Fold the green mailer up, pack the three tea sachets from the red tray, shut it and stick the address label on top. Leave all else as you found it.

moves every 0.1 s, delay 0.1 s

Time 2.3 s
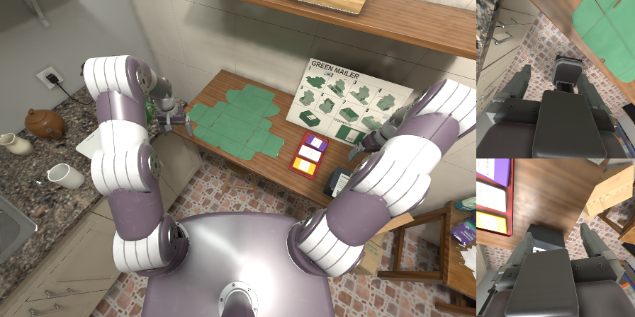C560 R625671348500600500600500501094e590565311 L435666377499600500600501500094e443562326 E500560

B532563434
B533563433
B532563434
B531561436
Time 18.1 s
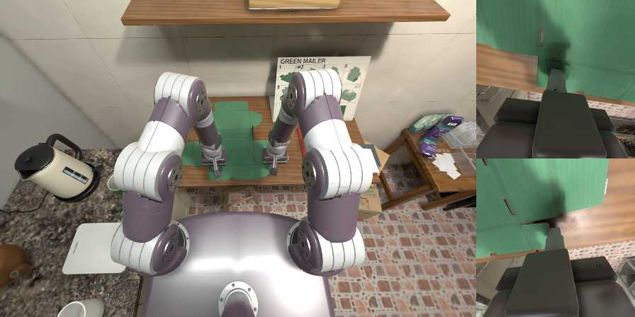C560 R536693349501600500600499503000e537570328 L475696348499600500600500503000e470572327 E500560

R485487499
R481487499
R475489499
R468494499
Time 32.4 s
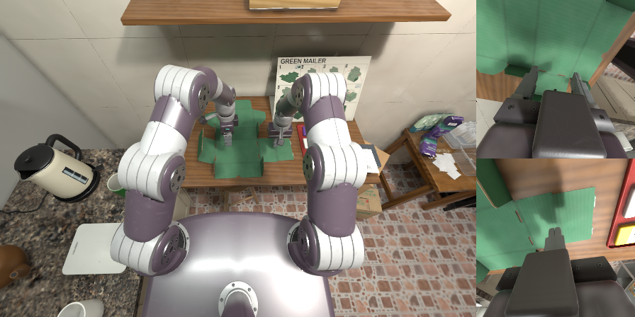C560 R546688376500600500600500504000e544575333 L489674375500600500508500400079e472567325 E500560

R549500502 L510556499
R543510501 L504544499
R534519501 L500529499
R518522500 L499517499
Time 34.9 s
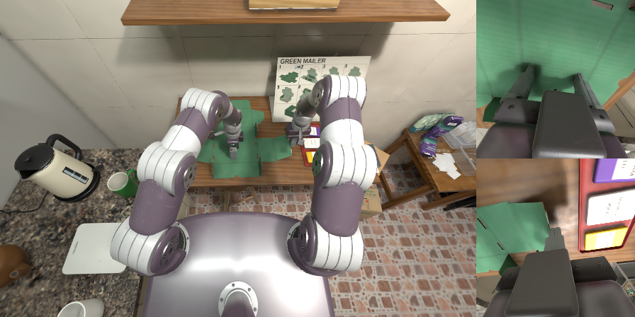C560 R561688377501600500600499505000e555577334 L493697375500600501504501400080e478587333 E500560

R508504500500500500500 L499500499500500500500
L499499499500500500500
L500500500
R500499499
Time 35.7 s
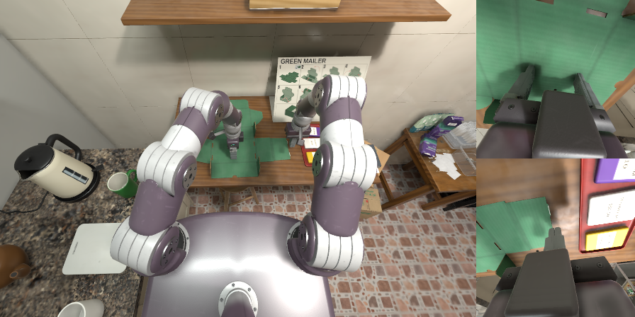C560 R563689377501600500600499505000e556577333 L493696375500600501504501400080e478586332 E500560

R502518500 L490497497
R500517499 L486502496
R499514499 L490508497
R498509499 L496509498
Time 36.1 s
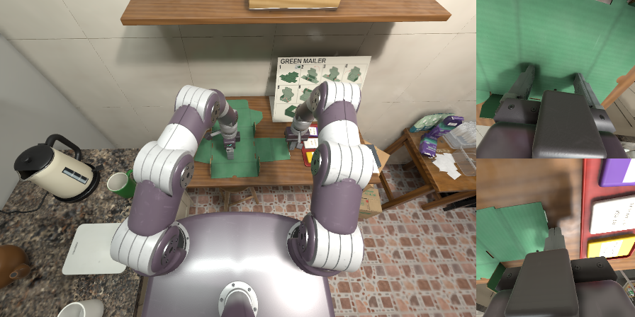C560 R563697377500600500600500505000e556583335 L489696374500600500506500400080e476584332 E500560

L499506498
hold
hold
R497501500
R495500499
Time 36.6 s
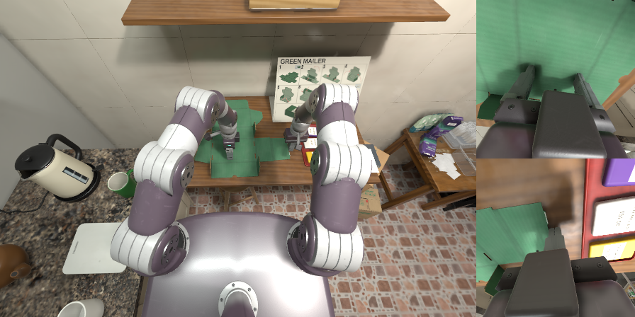C560 R563698378501600500600499505000e556585337 L489697375500600501506501400079e475586333 E500560

R495498499
R496496499
R495494499
R495492499
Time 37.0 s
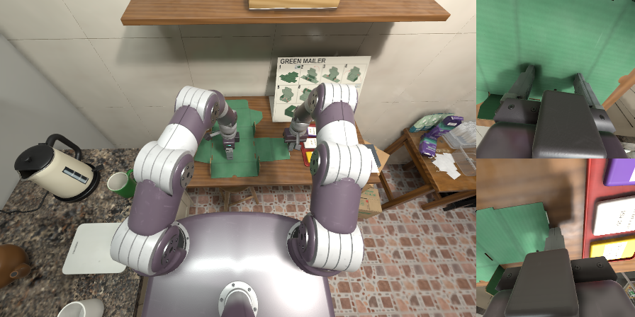C560 R562698378501600500600499505000e555585336 L489697375500600501506501400079e475585333 E500560

R495492499
R494492499
R493491499
R493491499
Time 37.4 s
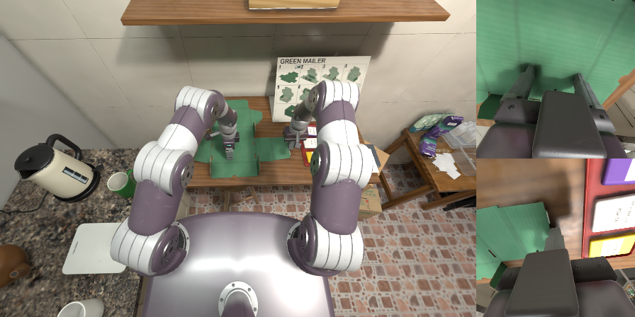C560 R562695378501600500600499505000e555582336 L489697375500600501506501400079e475585333 E500560

hold
hold
hold
R493495499
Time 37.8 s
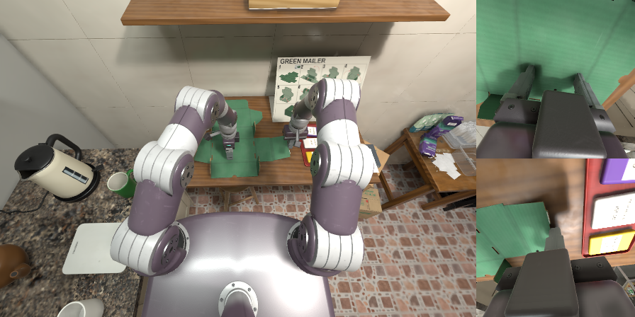C560 R561693378501600500600499505000e554581335 L489697375500600501506501400079e475586333 E500560

R490491499
R487488499
R484487498
R481485498
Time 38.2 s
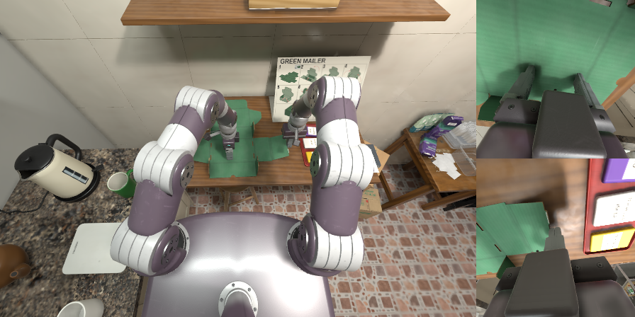C560 R559690378501600500600499505000e553578334 L489697375500600501506501400080e475585333 E500560

R478487498
R475491497
R474496497
R476499498 L499507499
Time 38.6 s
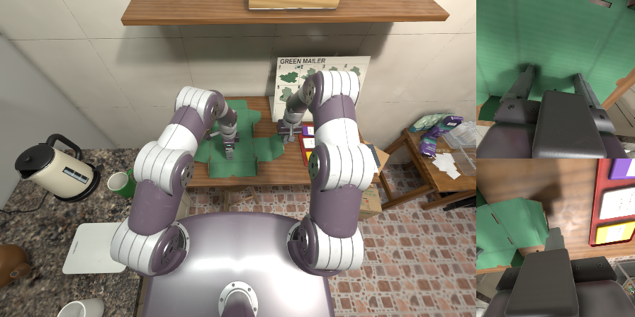C560 R551684378501600501600499505000e548573333 L489697375500600501506501400080e475586334 E500560

R478499498
R478501498
R478504498
R477508499
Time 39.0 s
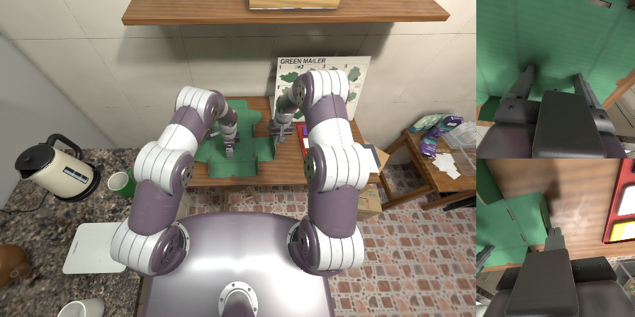C560 R542684377501600500600499505000e543573332 L489697375500600501506501400080e475586334 E500560

R477513499
R479517499
R481519499
R485519499
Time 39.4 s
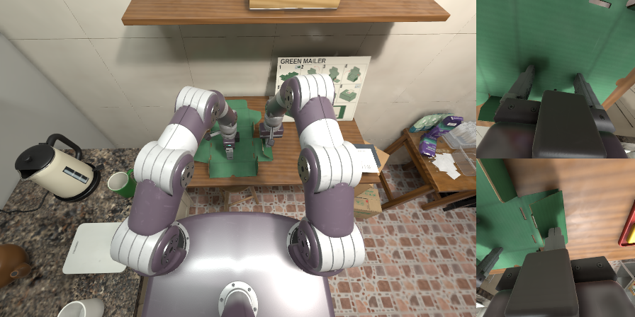C560 R533689377501600500600499505000e537577334 L489697375500600501506501400080e475586334 E500560

R490516499
R495510499
hold
hold
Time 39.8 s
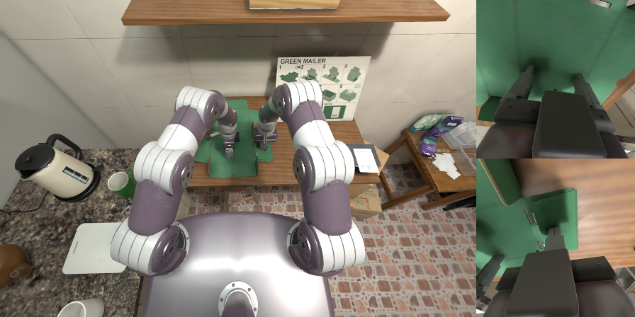C560 R529695376501600500600499505000e534582335 L489697375500600501506501400080e475586333 E500560

hold
R501484499
R504468500
R510461501
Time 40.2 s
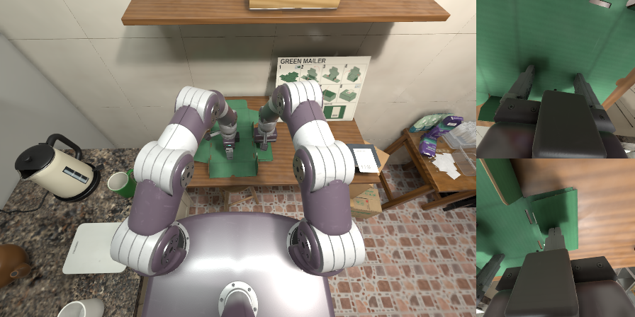C560 R529693376500600500600500505000e535581335 L489697375500600501506501400080e475586333 E500560

R516462501
R526468502
R534477502
R533501502
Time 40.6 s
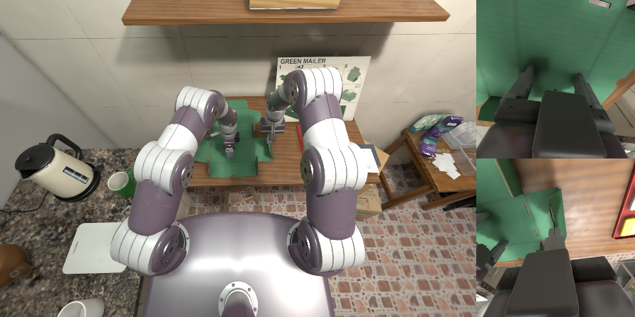C560 R536678377500600501600500505000e540570330 L489697375500600501506501400080e476586334 E500560

R527523502
R514539501
R502544500
R497537499
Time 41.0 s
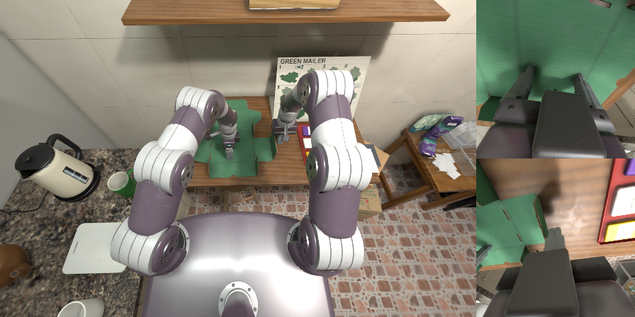C560 R547685377500600500600500505000e546575333 L489697375500600501506501400080e475586333 E500560

R497526499
R498517499
R499511500
R500505500
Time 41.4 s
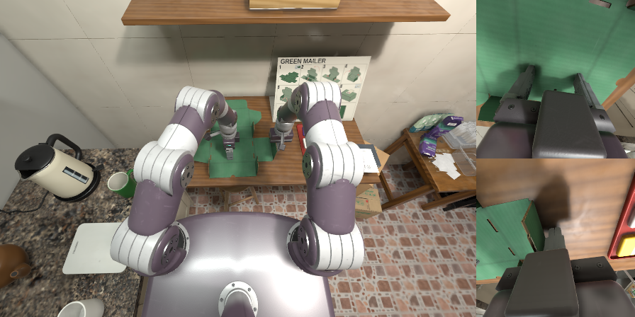C560 R546698377500600500600500505000e546584336 L489697375500600501506501400080e475586333 E500560

hold
hold
R494502500
R490500500
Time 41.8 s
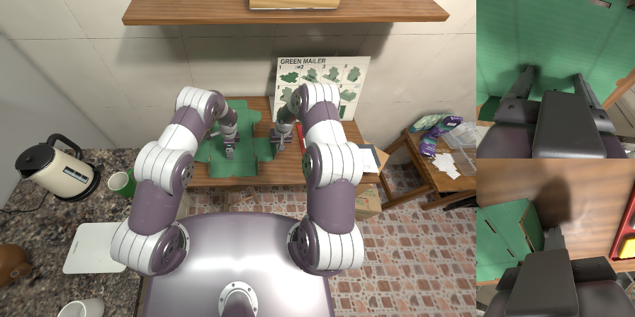C560 R546698377500600500600500505000e546584337 L489697375500600501506501400080e476586334 E500560

R490500500
R494499500
R497494500
R498489500
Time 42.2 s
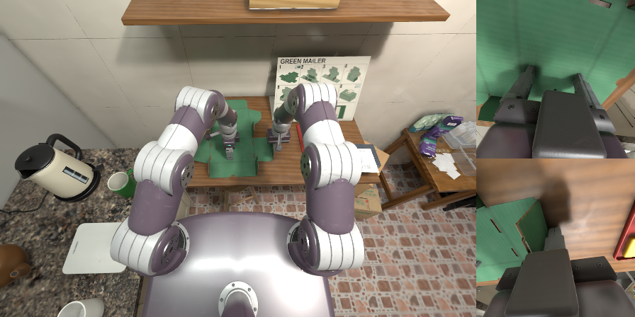C560 R543698377501600500600499505000e544584337 L489697375500600501506501400080e475586333 E500560

R498485500
R496484499
R494483500
R493483499
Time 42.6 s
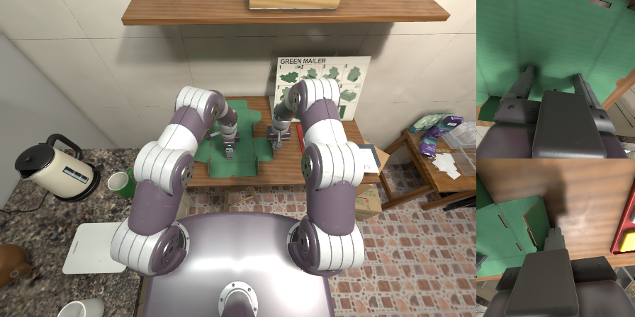C560 R543693377500600500600500505000e543580335 L489697375500600501506501400080e475586333 E500560

R490481499
R486481499
R483483499
R482484499
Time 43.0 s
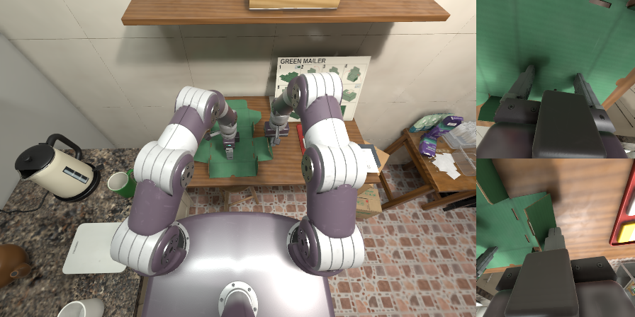C560 R539685377501600500600499505000e541574332 L489697375500600501506501400080e475586334 E500560

R480486498
R480489499
R486494499
hold
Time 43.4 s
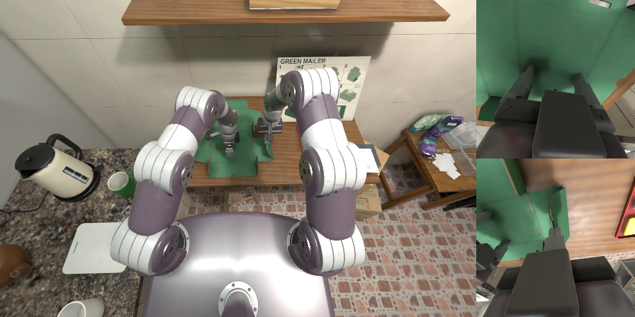C560 R531679376501600500600499505000e536571330 L489697375500600501506501400080e475586334 E500560

hold
hold
hold
R499500500
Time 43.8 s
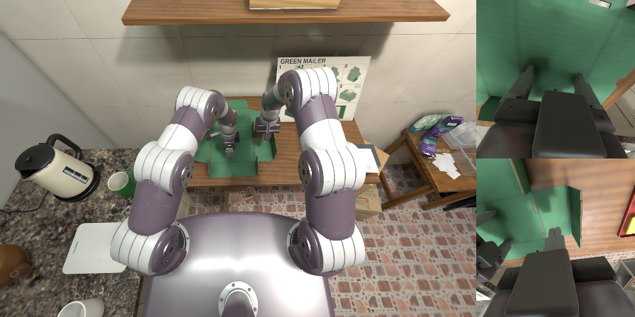C560 R529679376500600500600500505000e536570330 L489697375500600501506501400080e475586333 E500560

hold
R499500501
hold
R499500500
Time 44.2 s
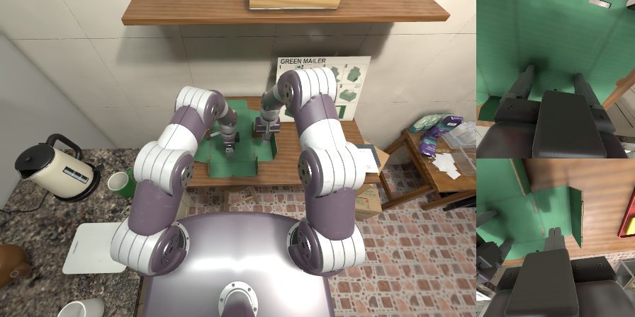C560 R529679376500600500600500505000e536571330 L489697375500600501506501400080e475586333 E500560

hold
R501498500
R511489501 L499508499
R523482503
R532486503 L499509499
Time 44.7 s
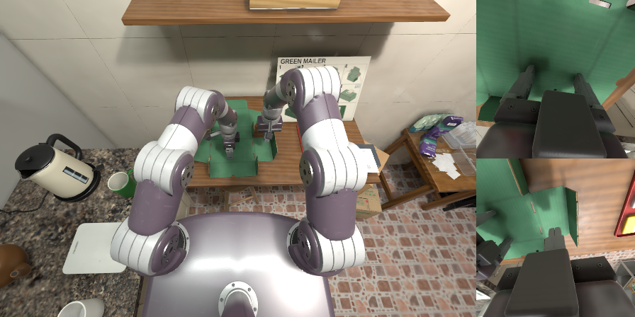C560 R532676377500600500600500505000e537569330 L489697375500600501506501400080e476586334 E500560

R535498502
R527515502
R516530502
R504539501
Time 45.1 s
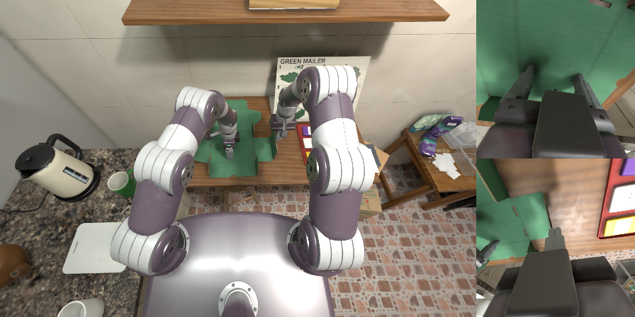C560 R545678378500600500600500505000e544569330 L489697375500600501506501400080e475586334 E500560

R497541500
R494537499
R493534499
R492519501
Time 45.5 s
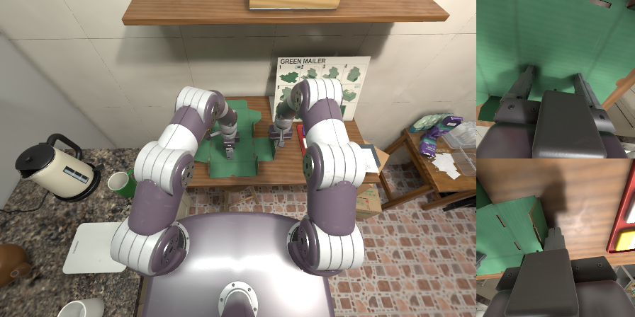C560 R544694378500600500600500505000e545580336 L489697376500600501506501400080e475586334 E500560

R490505500
R492496499
R494492499
R494488499
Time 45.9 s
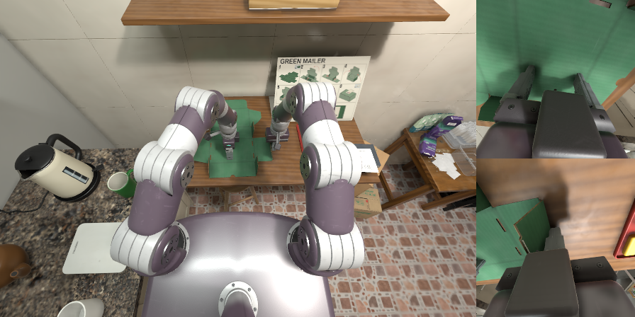C560 R542696378501600500600499505000e542584336 L489697375500600501506501400080e475586334 E500560

R492486499
R490484499
R487483499
R484482498
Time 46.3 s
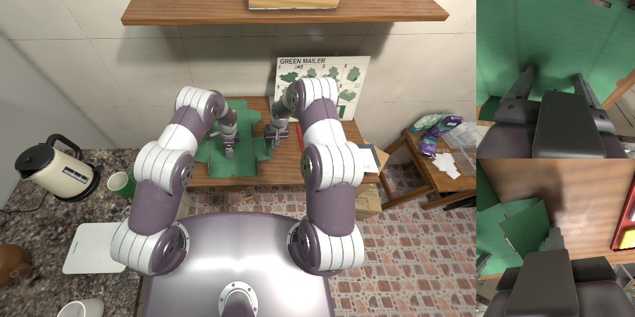C560 R540690378501600500600499505000e541579335 L488697375500600501506501400080e475586334 E500560

R482482498
R479484498
R477486498
R476489498
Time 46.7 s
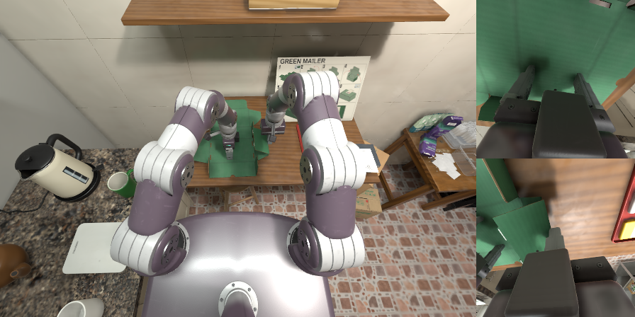C560 R534682378501600500600499505000e538573332 L489697376500600501506501400080e475586334 E500560

R477492497
R484497498
hold
hold
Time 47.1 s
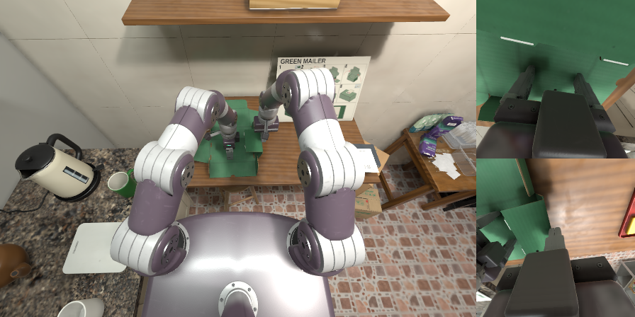C560 R528678377501600501600499505000e535571330 L489697375500600501506501400080e475586334 E500560

hold
R513506499
R527507500
R537502501
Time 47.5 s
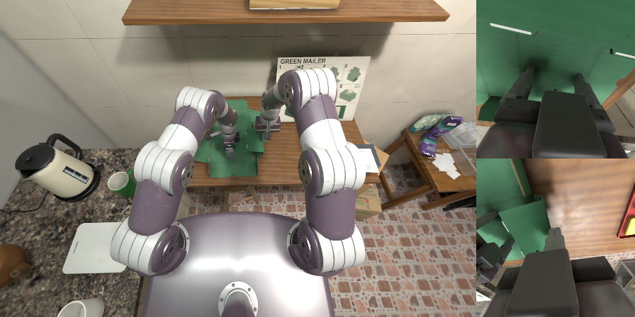C560 R531679377500600500600500505000e536571330 L489697375500600501506501400080e476586334 E500560

R537491502500499500507
R523474500500498500500
R505460495500493499530
R491465484500480499500
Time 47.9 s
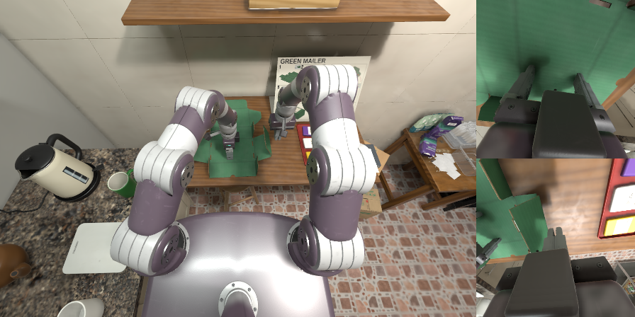C560 R543673377500600501600500508019e544568329 L489697375500600501506501400080e475586334 E500560

R484479473500466500527
R482489467499458500500
R481493467499456500517
R478497470499456500500
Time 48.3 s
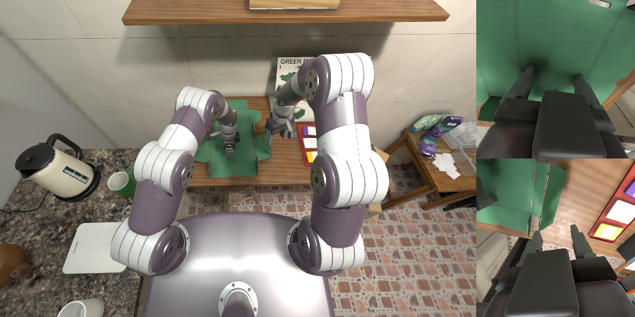C560 R537664366500600501584499555072e541557320 L489697376500600501506501400080e475586334 E500560

R476500473499456500509
R473503477499456500500
R472505481499457500506
R474512484499460500500
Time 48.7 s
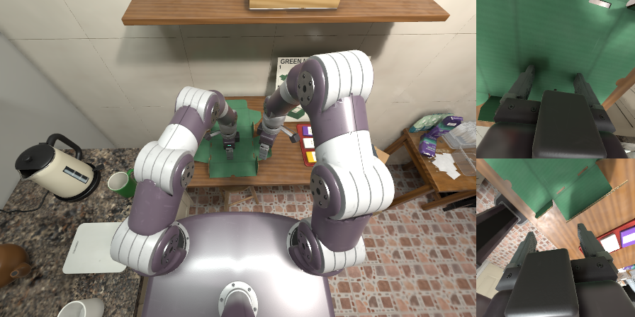C560 R527664355500600501534499594090e536552314 L489697376500600501506501400080e475586334 E500560

R478520486499466500500
R487533493499480500500e487518516
R496544499e490527525
R500549502e492534526
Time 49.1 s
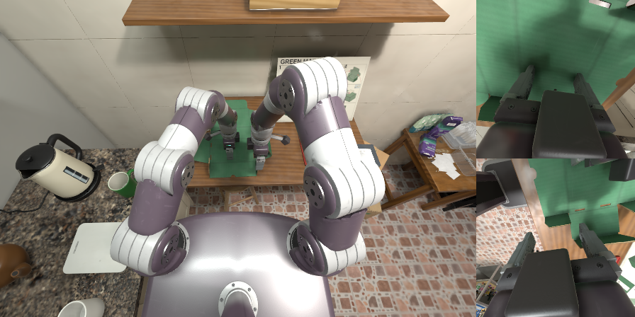C560 R520676351501600500494500600090e530557316 L489698376500600501506501400080e476587334 E500560

R501546502e494535522
R501529501e498522513
R500510501e499508505
R500501500e500501501
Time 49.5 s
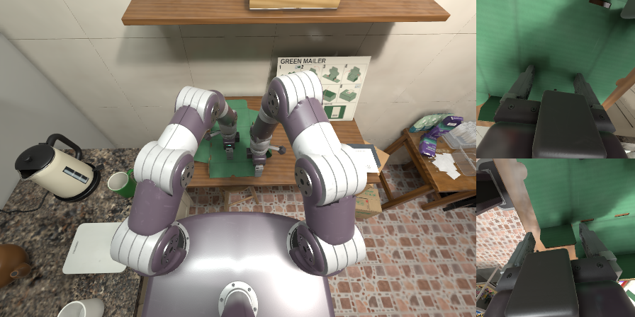C560 R520691351501600500494500600090e527569325 L489697375500600501506501400080e476586334 E500560

Re500500500
hold
R500500501
hold
R499501505
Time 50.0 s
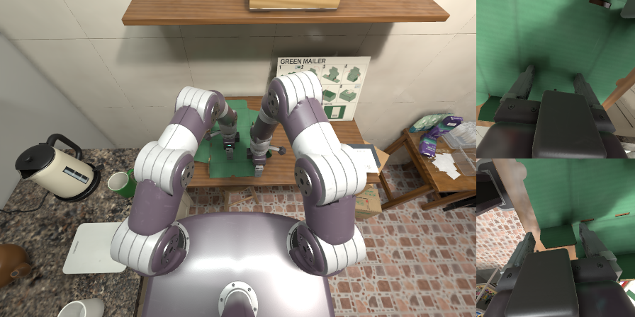C560 R520691351501600500495500600090e527569325 L489697375500600501506501400080e475586334 E500560

R498502508
R498501508
R499499507
R499497507
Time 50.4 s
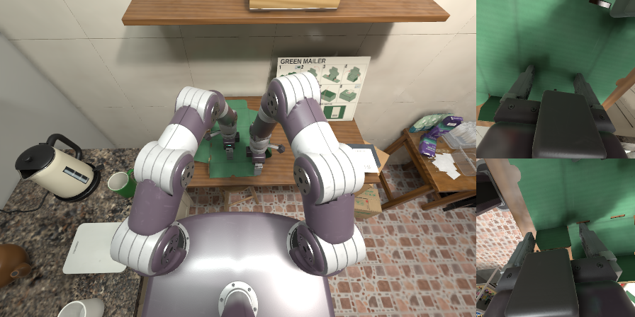C560 R519691354501600500495500600090e527571326 L489697375500600501506501400080e476586334 E500560

R499494508
R498491510
R498489513 L499509498499500500500
R498487515 L499509498
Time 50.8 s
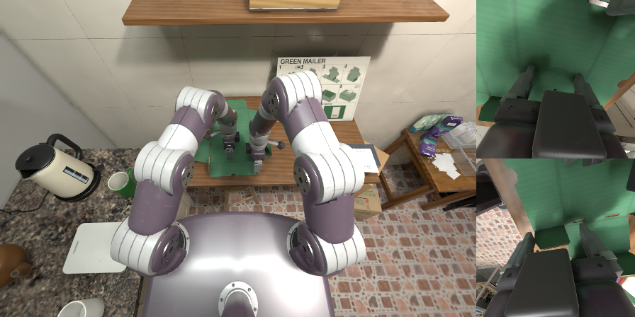C560 R519689356501600499495501600091e527570326 L489697376500600501506501400079e475586334 E500560

R498486517
R497486519
R497487523
R497491526
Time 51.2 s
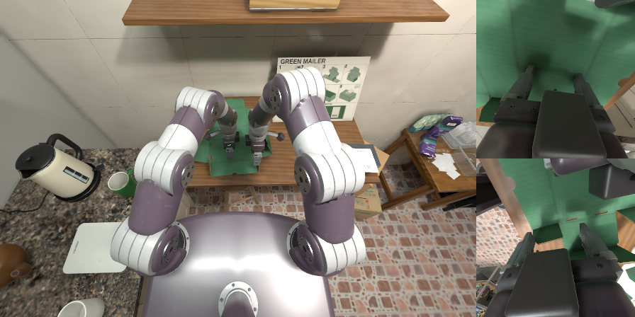C560 R518682362501600498495502600092e528568326 L489697376500600501507501400079e475586334 E500560

R497494528503499501496
R497499527
R497504525504500501487
R498509520
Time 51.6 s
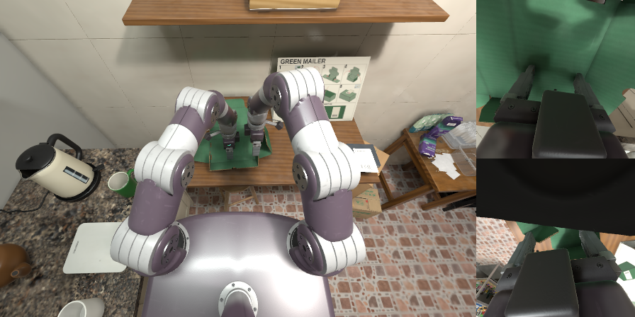C560 R518678371501600497495503600078e529569328 L489697376500600501507501400079e476586334 E500560

R498512515504500501486
R499514509
R499514505503499501494
R500513501
